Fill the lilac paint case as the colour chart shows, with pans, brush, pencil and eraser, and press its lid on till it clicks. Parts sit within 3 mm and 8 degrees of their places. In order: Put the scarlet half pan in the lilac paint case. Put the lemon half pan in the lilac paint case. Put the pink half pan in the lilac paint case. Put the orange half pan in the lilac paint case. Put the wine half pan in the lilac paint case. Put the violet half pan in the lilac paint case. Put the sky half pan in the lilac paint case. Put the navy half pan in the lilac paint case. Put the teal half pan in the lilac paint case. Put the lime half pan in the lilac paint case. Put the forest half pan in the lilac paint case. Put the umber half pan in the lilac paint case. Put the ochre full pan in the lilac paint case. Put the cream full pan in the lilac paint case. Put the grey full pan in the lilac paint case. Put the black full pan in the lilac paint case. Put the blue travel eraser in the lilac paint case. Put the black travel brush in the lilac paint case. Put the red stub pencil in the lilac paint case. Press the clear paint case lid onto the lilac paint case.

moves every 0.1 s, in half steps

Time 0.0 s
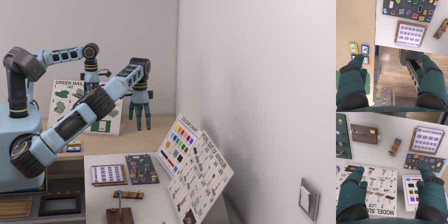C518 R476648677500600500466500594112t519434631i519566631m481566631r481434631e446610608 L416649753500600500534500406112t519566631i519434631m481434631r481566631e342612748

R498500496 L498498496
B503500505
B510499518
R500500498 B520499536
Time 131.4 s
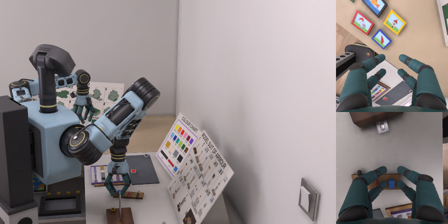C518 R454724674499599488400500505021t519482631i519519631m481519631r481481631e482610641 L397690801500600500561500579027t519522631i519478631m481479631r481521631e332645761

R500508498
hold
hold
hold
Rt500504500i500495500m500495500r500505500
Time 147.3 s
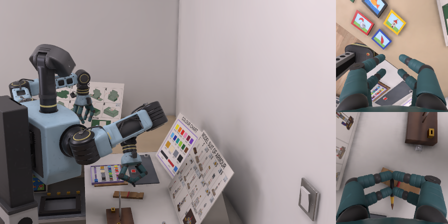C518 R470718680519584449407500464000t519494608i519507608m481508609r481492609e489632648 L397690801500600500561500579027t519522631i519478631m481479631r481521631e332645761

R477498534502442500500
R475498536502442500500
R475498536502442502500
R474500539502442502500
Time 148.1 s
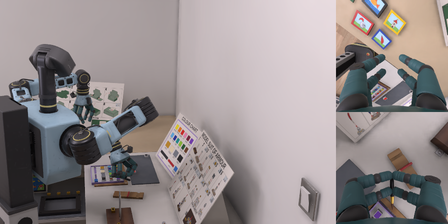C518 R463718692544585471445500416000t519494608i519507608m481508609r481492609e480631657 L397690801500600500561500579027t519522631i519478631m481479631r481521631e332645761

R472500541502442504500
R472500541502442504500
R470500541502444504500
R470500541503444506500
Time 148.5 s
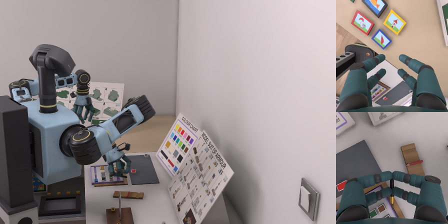C518 R459718699548586486473500404000t519494608i519507608m481508609r481492609e477630659 L397690801500600500561500579027t519522631i519478631m481479631r481521631e332645761

R468500541503444506500
R468498543501444506500
R466498543501444506500
R466500543501444506500
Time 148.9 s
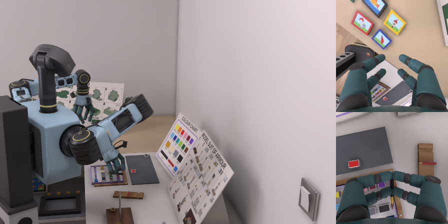C518 R454718707548588500502499400000t519494608i519507608m481508609r481492609e475630661 L397690801500600500561500579027t519522631i519478631m481479631r481521631e332645761

R466500543501444506500
R466500541501444506500
R464500542500442504500
R462500542500442504500
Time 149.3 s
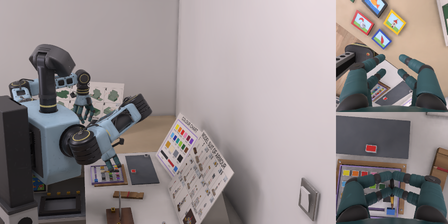C518 R449718714543589513531499405000t519494608i519507608m481508609r481492609e474630662 L397690801500600500561500579027t519522631i519478631m481479631r481521631e332645761

R462500542500442504500
R462500542500444504500
R464500540500444502500
R464500540500444502500
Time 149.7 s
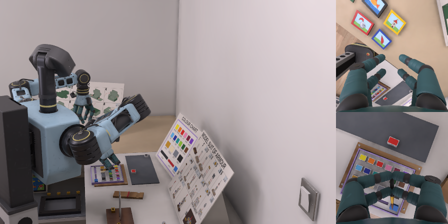C518 R443718721536590525558500419000t519494608i519507608m481508609r481492609e473631663 L397690801500600500561500579027t519522631i519478631m481479631r481521631e332645761

R461500538500442502500
R459502538502442500500e491502507
R459502538502442500500e491502507
R461502536504442500500
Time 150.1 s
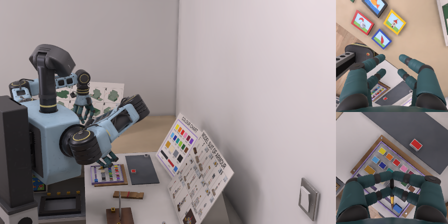C518 R437719727527590534580499440000t519494608i519507608m481508609r481492609e472631664 L397690801500600500561500579027t519522631i519478631m481479631r481521631e332645761

R461502534504442500500
R461502532506442499500
R461502532508442499500
R461502530510442499500
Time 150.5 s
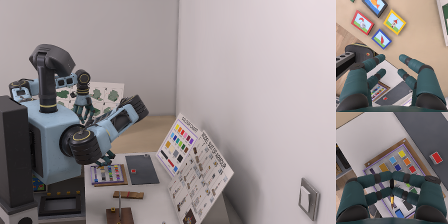C518 R431719733515589543594500467000t519494608i519507608m481508609r481492609e471632664 L397690801500600500561500579027t519522631i519478631m481479631r481521631e332645761

R460504528512442499500
R460504526512442499500
R462506526512442501500
R464510523512446501500
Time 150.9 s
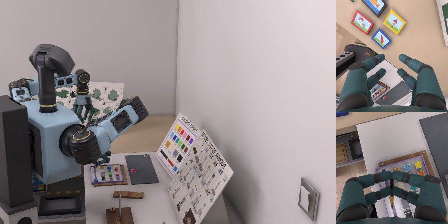C518 R424720738502587550600500497000t519494608i519507608m481508609r481492609e471634665 L397690801500600500561500579027t519522631i519478631m481479631r481521631e332645761

R470516519510452501500
R479520512508466501500e510536501
R486522505506478501500e510538501
Re510530499
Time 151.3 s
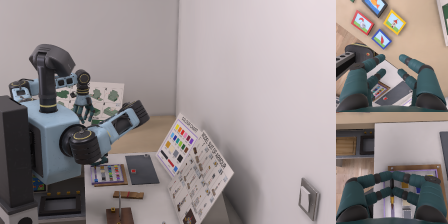C518 R420723741490584553598500518000t519494608i519507608m481508609r481492609e473638665 L397690801500600500561500579027t519522631i519478631m481479631r481521631e332645761

hold
hold
R500500498500500500500
hold
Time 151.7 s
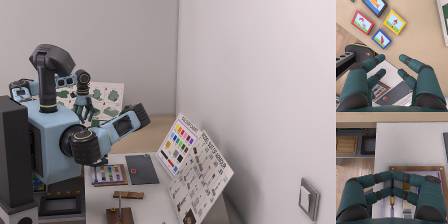C518 R420724741489584553598500520000t519494608i519507608m481508609r481492609e473640665 L397690801500600500561500579027t519522631i519478631m481479631r481521631e332645761

hold
hold
R500510498
R500520498
R500524498e498526504
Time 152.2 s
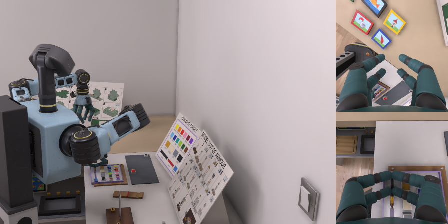C518 R420725741489584553598500520000t519494608i519507608m481508609r481492609e473641665 L397690801500600500561500579027t519522631i519478631m481479631r481521631e332645761

R500522496e502530502
Re504522500
hold
hold
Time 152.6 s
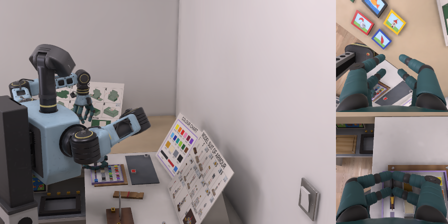C518 R420728741489584553598500520000t519494608i519507608m481508609r481492609e473644665 L397690801500600500561500579027t519522631i519478631m481479631r481521631e332645761

R500500498
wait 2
R500500500
R500500502
R500498502t500499500i500501500m500500499r500500499
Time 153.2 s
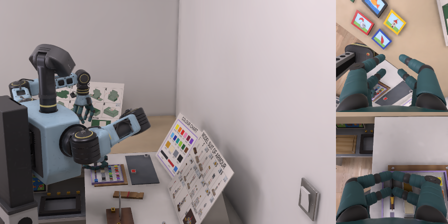C518 R420728741489584553598500520000t519494608i519507608m481508609r481492609e473644665 L397690801500600500561500579027t519522631i519478631m481479631r481521631e332645761

Rt500495501i500504501m500504500r500496500
Rt500493500i500506500m500506500r500494500
Rt500494500i500506500
hold
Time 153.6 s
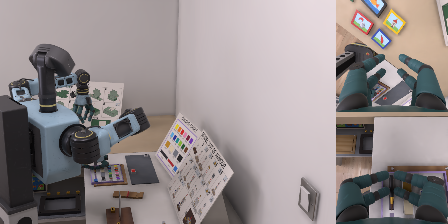C518 R420728742489584553598500520009t519487609i519512609m481512609r481487609e473644665 L397690801500600500561500579027t519522631i519478631m481479631r481521631e332645761

R500498498
R500496498
hold
hold
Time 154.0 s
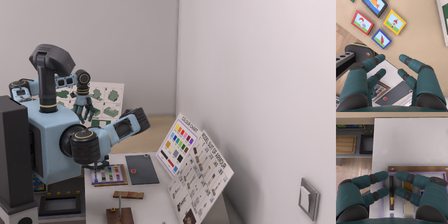C518 R420728742489584553598500520012t519486609i519514609m481514609r481486609e473644665 L397690801500600500561500579027t519522631i519478631m481479631r481521631e332645761

R500494496
R501478494
R510460483t500496500i500503500m500504500r500496500
R536444454500504500500
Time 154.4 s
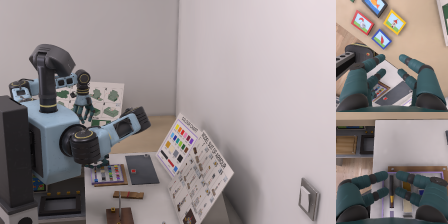C518 R420725741489584553598500520013t519485609i519515609m481514609r481485609e474642665 L397690801500600500561500579027t519522631i519478631m481479631r481521631e332645761

R565438420500508500500
R594446389496512500500
R614460371494514499500
R626478364490516499500e585452375
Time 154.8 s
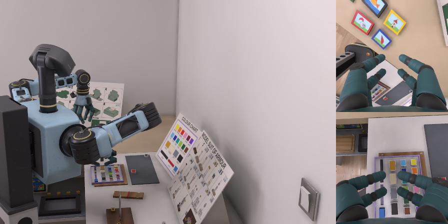C518 R432717728492584553599500515019t519482609i519517609m481517609r481482609e486634652 L397690801500600500561500579027t519522631i519478631m481479631r481521631e332645761

R632490363488518499500e574458366
R629500359488520499500e565464355
R625508354492520499500
R608518347502522500500
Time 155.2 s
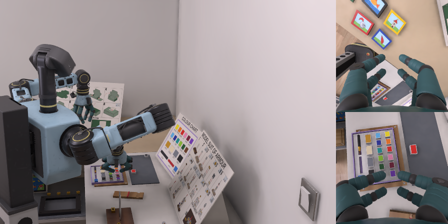C518 R450716710496586550600500507019t519482609i519517609m481517609r481482609e498629630 L397690801500600500561500579027t519522631i519478631m481479631r481521631e332645761

R588526347510522501500e545570297
R558536374512520501500e531596318
R535540408510516499500e513600362
R517532446
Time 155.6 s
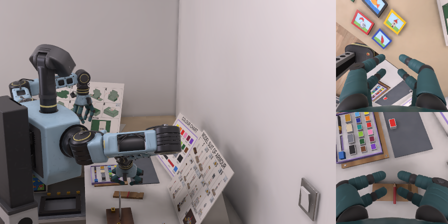C518 R464720687502584555600501496019t519482609i519517609m481518609r481482609e504640602 L397690800500600500561500579027t519522631i519478631m481479631r481521631e332645761

R508520473
hold
hold
hold
